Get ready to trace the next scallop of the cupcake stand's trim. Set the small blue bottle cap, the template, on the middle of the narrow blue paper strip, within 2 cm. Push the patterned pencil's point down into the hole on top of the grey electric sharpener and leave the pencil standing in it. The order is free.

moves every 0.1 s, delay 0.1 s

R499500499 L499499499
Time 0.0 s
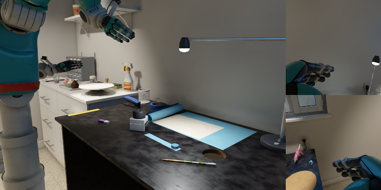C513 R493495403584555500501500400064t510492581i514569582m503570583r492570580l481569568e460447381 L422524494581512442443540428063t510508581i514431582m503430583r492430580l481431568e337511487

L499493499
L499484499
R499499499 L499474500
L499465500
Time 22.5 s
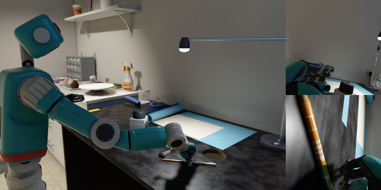C513 R542600420545589491520500598008t511517572i512540573m504529549r493527543l486526539e473565397 L422564495581512442443540428063t510508581i514431582m503430583r492430580l481431568e334556492

hold
Ri500496501
Ri500496501
hold
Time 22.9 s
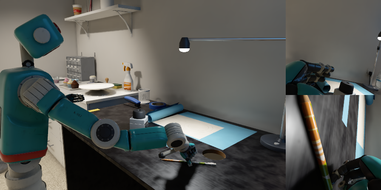C513 R542600420545589491520500598007t511516572i512536572m504529549r493527543l486526539e473565397 L422564495581512442443540428063t510508581i514431582m503430583r492430580l481431568e334556492

Rt500505499i500499499
Rt501507499i501498499m500500498r500500498l500500498
Rt501507499
Rm500500498
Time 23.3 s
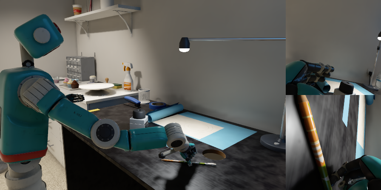C513 R542601419545589491520500598003t511519571i513534571m504529548r493527543l486526539e473565397 L422564495581512442443540428063t510508581i514431582m503430583r492430580l481431568e334556492

Ri500497499m500500498r500500498l501500498
Rm500500498
Rm500500498
hold
hold
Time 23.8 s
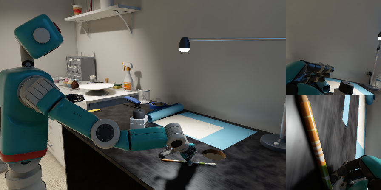C513 R542601419545589491520500598001t511520571i513534572m504529545r494527540l486526536e473565397 L422564495581512442443540428063t510508581i514431582m503430583r492430580l481431568e334556492

R499495499
R498489500500500499500i500497500r500501499l500501500
R497479501501499497500
R495472503502497494500t500503499
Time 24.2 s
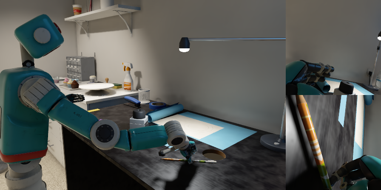C513 R542598420546588491520500598001t511520572i512534573m504529544r494527539l486526536e473565396 L423564494581512442443540428063t510508581i514431582m503430583r492430580l481431568e334556492

R491469511504494490500i501497498
R486470520505492487500m500500501r500500501
R482473526506491485500
R480476528507491484500t500502499
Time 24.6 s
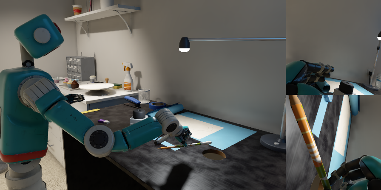C513 R538585426560580500510492599001t511520572i513534573m504529545r494528540l486527536e470568391 L422564494581512442443540428063t510508581i514431582m503430583r492430580l481431568e334556492

R479478529507491483500
R480478529506491484500
R481478529506490484500
R481479529507490484500
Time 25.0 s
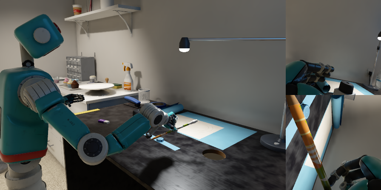C513 R530575439576563516494482598001t511520572i513533573m504529545r494528540l486527536e465573390 L422564494581512442443540428063t510508581i514431582m503430583r492430580l481431568e334556492

R481479529507491484500
R481479529506491484500
R481478528506490483500
R481478528507490483500
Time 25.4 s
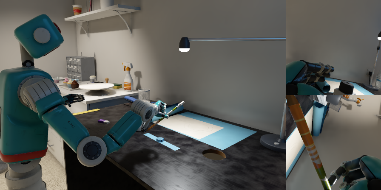C513 R523566452585541533475477594001t511520572i513533572m504529545r494528540l486527536e463576393 L422564495581512442443540428063t510508581i514431582m503430583r492430580l481431568e334556492

R482479529507491484500
R482479529506491484500
R482479529506491484500t502502500l500500501
R482479528506490484500
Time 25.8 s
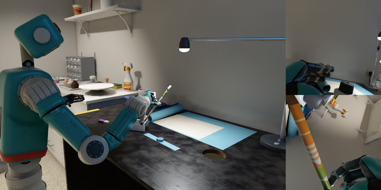C513 R515556465587516547457477587001t511520572i513533572m504529545r494528540l486527536e463578399 L422564495581512442443540428063t510508581i514431582m503430583r492430580l481431568e334556492

R482479528506490484500
R482479529507491484500
R482482529507491484500t500504499i500497498
R482486529506491484500
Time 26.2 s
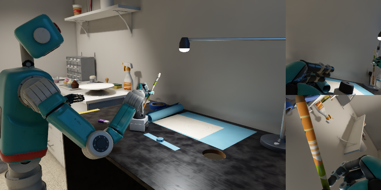C513 R507546480579488560438482577001t512520572i513533572m504529545r494528540l486527537e465576407 L422564495581512442443540428063t510508581i514431582m503430583r492430580l481431568e334556492

R483492528506491484500
R483497528506490484500
R483501528506490483500
R483504528506491484500
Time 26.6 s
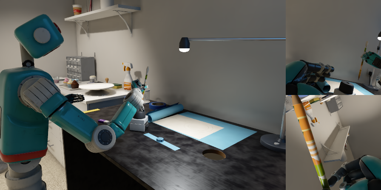C513 R500544493564466569425492566001t512520572i513533572m504529545r494528540l486527537e464576417 L422564495581512442443540428063t510508581i514431582m503430583r492430580l481431568e334556492

R486504522506493487500
R490502514504495491500e497496516
R495500506502498495500e502496506
R498500500
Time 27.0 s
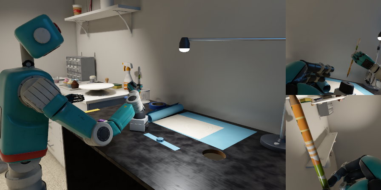C513 R495545501553454571420499560001t512520572i513533572m504529545r494528540l486527537e461576424 L422564495581512442443540428063t510508581i514431582m503430583r492430580l481431568e334556492

hold
hold
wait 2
R501499498
R502500497
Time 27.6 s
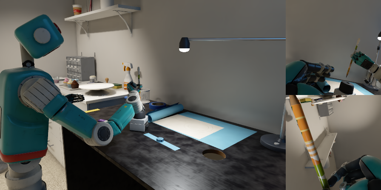C513 R495545501553453571420499560001t512520572i513533572m504529545r494528540l486527537e461576424 L422564495581512442443540428063t510508581i514431582m503430583r492430580l481431568e334556492

hold
hold
hold
R498501497497500502500t499504499
R496504496494500504500
